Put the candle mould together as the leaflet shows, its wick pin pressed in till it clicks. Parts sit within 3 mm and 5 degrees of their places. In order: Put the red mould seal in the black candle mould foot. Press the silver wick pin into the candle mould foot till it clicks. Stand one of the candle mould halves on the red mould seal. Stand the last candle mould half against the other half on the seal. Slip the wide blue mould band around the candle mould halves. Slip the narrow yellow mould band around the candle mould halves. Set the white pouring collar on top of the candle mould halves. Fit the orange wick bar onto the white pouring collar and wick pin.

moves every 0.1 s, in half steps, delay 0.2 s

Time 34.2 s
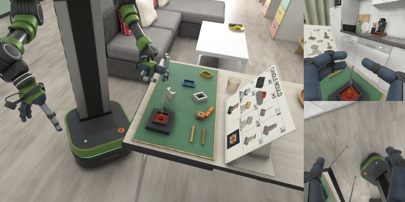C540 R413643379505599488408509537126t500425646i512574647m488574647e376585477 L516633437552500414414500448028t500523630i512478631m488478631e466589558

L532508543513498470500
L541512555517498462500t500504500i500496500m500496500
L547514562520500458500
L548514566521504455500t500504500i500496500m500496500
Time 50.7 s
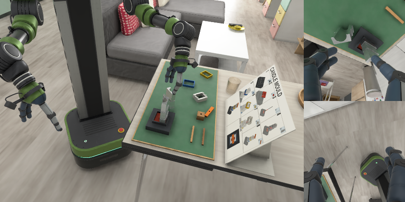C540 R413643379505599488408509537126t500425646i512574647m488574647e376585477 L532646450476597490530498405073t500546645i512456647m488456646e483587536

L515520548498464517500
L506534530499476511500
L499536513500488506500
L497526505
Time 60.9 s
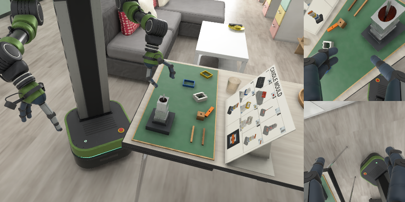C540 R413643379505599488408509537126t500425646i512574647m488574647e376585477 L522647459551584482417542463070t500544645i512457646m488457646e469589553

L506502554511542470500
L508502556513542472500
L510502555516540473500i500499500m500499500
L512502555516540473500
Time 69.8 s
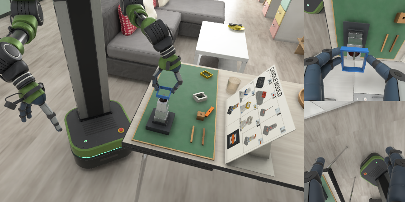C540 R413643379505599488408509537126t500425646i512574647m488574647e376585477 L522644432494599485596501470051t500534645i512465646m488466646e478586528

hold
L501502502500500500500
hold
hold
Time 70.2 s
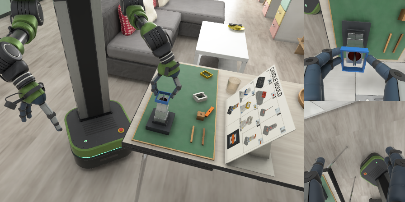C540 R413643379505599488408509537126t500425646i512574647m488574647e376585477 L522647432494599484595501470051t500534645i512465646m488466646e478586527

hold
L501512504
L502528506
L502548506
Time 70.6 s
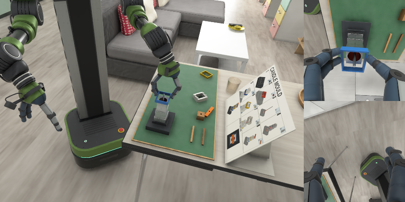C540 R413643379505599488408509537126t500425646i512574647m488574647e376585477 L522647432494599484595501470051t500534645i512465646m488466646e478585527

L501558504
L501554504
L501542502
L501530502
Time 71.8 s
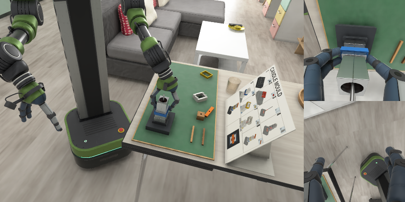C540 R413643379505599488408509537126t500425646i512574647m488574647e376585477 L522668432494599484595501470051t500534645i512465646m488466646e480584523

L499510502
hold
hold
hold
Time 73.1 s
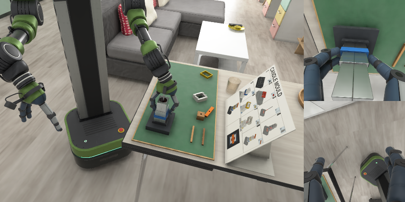C540 R413643379505599488408509537126t500425646i512574647m488574647e376585477 L522670433494599484595501470061t500539645i512461646m488461647e480584523

hold
L501494502t500503500i500498500m500497500
L501476502
L502458508i500497500m500497500
L506458540500492500500
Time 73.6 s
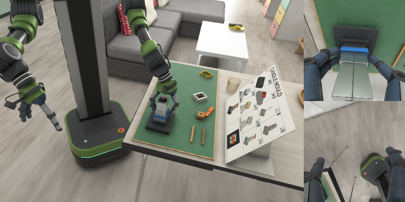C540 R413643379505599488408509537126t500425646i512574647m488574647e376585477 L522669433494599484595501470066t500542645i512459646m488459647e480584523

L514470577500484500500
L521486612500476500500
L527498634500470500500
L533506642502468499500
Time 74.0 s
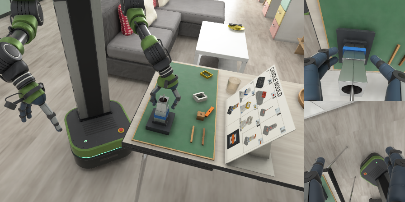C540 R413643379505599488408509537126t500425646i512574647m488574647e376585477 L524664442495599484597501477070t500544645i512457646m488457647e477587533

L538510645502468499500
L544512644502468499500
L548512645502466499500
L553512641502466499500
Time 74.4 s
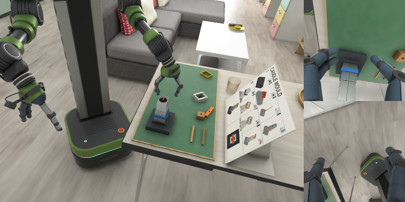C540 R413643379505599488408509537126t500425646i512574647m488574647e376585477 L530665465498599483600501494070t500544645i512457646m488457647e472589548

L559510640502466499500
L568512635502466499500
L575512629502466499500i500501500m500501500
L584512623504466499500
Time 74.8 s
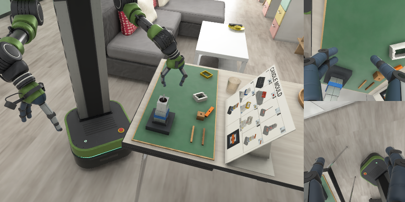C540 R413643379505599488408509537126t500425646i512574647m488574647e376585477 L538667485500599484599502511070t500544645i512457646m488457647e466589556

L593512618503468497500
L602510612503468497500
L606512607503466497500
L611510601502466499500
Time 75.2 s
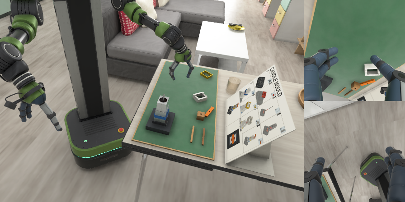C540 R413643379505599488408509537126t500425646i512574647m488574647e376585477 L554669506503599485595501531069t500544645i512458646m488458647e466589554

L616510598502466499500
L621510592502466499500
L625510589503466497500
L623510584503468497500
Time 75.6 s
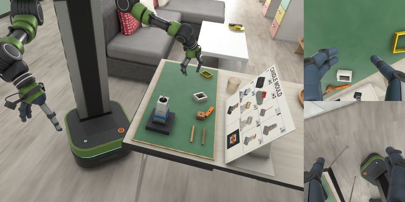C540 R413643379505599488408509537126t500425646i512574647m488574647e376585477 L570671520506599486588502547069t500544645i512458646m488458647e477589549

L615514575504470499500
L586526554502478499500
L552538534
L523532517
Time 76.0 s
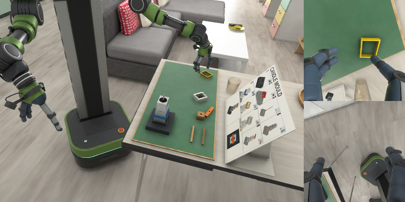C540 R413643379505599488408509537126t500425646i512574647m488574647e376585477 L591674534508599489578501563069t500544645i512458646m488458647e495586547

hold
L501504502
hold
hold
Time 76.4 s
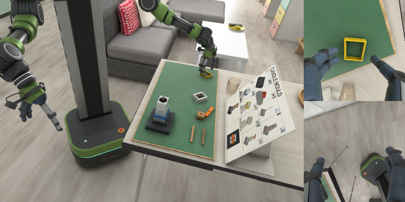C540 R414643379505599488408509537126t500425646i512574647m488574647e376585477 L594678536508599489577501564069t500544645i512458646m488458647e500584546

hold
L498512499t500497500i500502500m500502500
L498526499501498498500t500493500i500505500m500505500
L498534499t500498500i500501500m500501500
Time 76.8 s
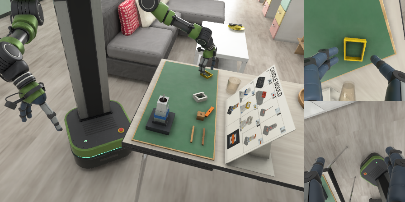C540 R413643379505599488408509537126t500425646i512574647m488574647e376585477 L594679536509599489577500564067t500543645i512458646m488458647e500584546

L498532501t500492500i500506500m500506500
L498522501t500500501i500501500m500501500
hold
Lt500502500
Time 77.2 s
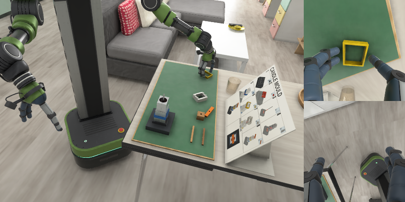C540 R414643379505599488408509537126t500425646i512574647m488574647e376585477 L594684536510599490576499565058t500537645i512462646m488462647e504582545

Lt500495500i500504500m500504500
Lt500492500i500507501m500507500
Lt500495499i500504500m500504500
Lt500490498i500510499m500508499
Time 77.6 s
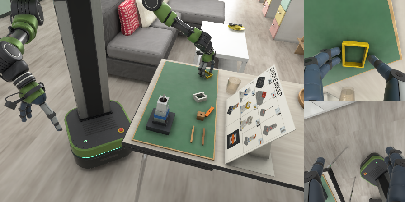C540 R413643379505599488408509537126t500425646i512574647m488574647e376585477 L594684536510599490576499565052t500534646i512464646m488466647e504582545

Lt500484496i500515498m500513498
L499502502t500484496i500515498m500514497
L499498502t500485496i500514498m500515497
L497484503
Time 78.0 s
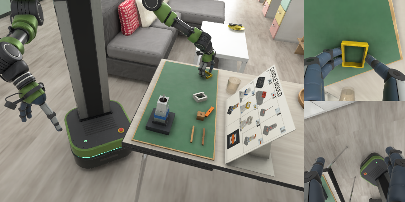C540 R413643379505599488408509537126t500425646i512574647m488574647e376585477 L594684536509599490576499565046t500530645i512467646m488468646e504582545

L497470503
L498458501
L498456501
L498468501
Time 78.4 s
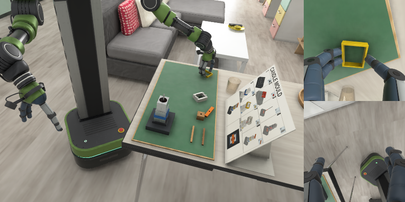C540 R414643379505599488408509537126t500425646i512574647m488574647e376585477 L594681536510599490576499565045t500530645i512468646m488468646e501583545

hold
L498492501
hold
hold
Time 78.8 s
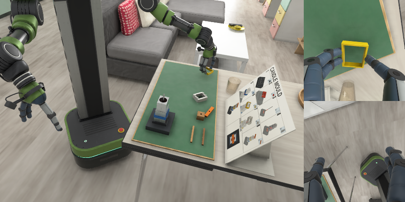C540 R413643379505599488408509537126t500425646i512574647m488574647e376585477 L594677536510599490576499565045t500530645i512468646m488468646e499584546

hold
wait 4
L488482487500504500500
L476462471500510500500
L462436448500518500500
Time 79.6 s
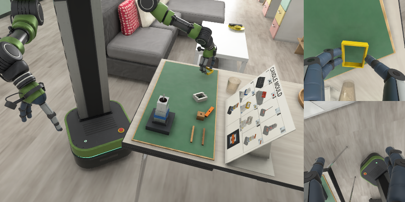C540 R413643379505599488408509537126t500425646i512574647m488574647e376585477 L594677536510599490576499565045t500530645i512468646m488468646e498584546

L449420431500524500500
L439410417501528502500
L435408409499528502500
L432412404499530502500
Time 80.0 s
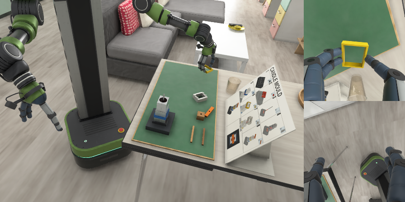C540 R413643379505599488408509537126t500425646i512574647m488574647e376585477 L588667527509599489582499557045t500530645i512468646m488468646e488587546

L431416400499530502500
L428422397499530502500
L427426395499530502500
L424434392499530502500
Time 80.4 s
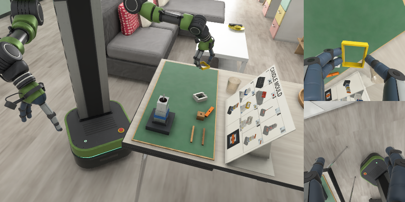C540 R413643379505599488408509537126t500425646i512574647m488574647e376585477 L576652510506599488591499541045t500530645i512468646m488468646e479589547

L421442388499530502500
L418450385499530502500
L418458385499530502500
L420466382501530502500
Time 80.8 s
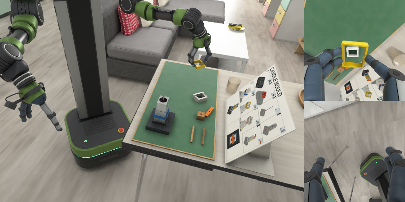C540 R413643379505599488408509537126t500425646i512574647m488574647e376585477 L564642492503599487597500526045t500530645i512468646m488468646e476589547

L419474381499530502500
L417482379499530502500
L415490380499530502500
L415494380499530502500
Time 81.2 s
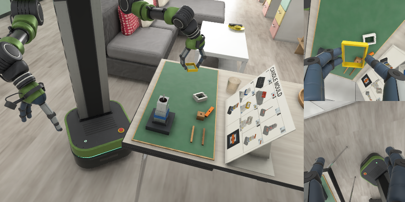C540 R413643379505599488408509537126t500425646i512574647m488574647e376585477 L551637472500599487600501509045t500530645i512468646m488468646e477589543

L415496380499528502500
L417498379499528502500
L417498379499530502500
L417498379498530501500
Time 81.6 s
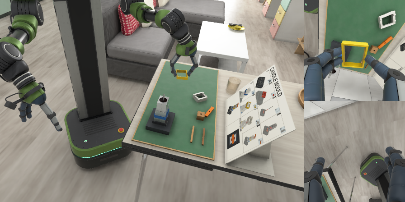C540 R413643379505599488408509537126t500425646i512574647m488574647e376585477 L537637452498599488600502493045t500530645i512468646m488468646e478587536

L418500385498530501500
L432518406500524500500
L451536430501520502500
L471550460
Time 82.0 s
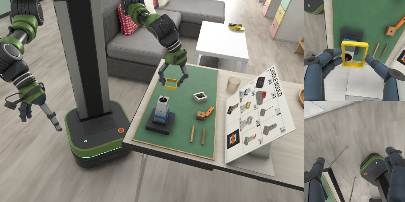C540 R413643379505599488408509537126t500425646i512574647m488574647e376585477 L525638433496599488597502477045t500530645i512468646m488468646e479585525

L485554483
L495540497498502501500
hold
hold
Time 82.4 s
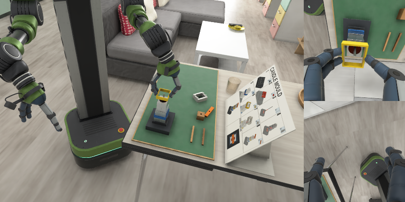C540 R413643379505599488408509537126t500425646i512574647m488574647e376585477 L521645428494599489596503472045t500530645i512468646m488468646e480584521

hold
hold
hold
hold
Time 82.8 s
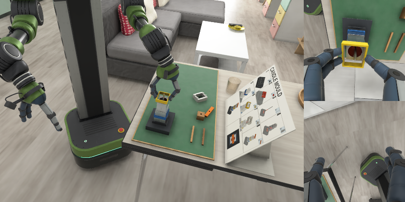C540 R413643379505599488408509537126t500425646i512574647m488574647e376585477 L521647428494599488596502472045t500530645i512468646m488468646e480584522

hold
L502498501
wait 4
L499504504
L502510506498502499500
L502514506
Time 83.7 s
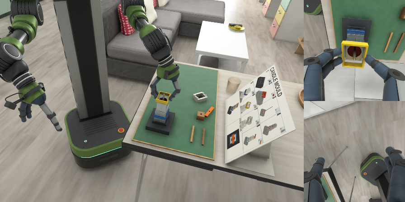C540 R413643379505599488408509537126t500425646i512574647m488574647e376585477 L521647428494599488596502472045t500530645i512468646m488468646e480584521

L501516504
L501524502
L499534502
L501542502
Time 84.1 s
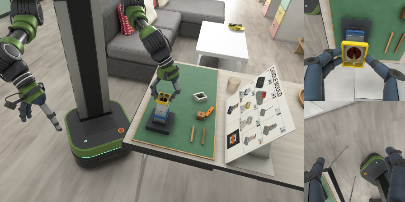C540 R413643379505599488408509537126t500425646i512574647m488574647e376585477 L521649429495599488596502471045t500530645i512468646m488468646e480584522

L499546502
L501542502
L499534502
L499522502
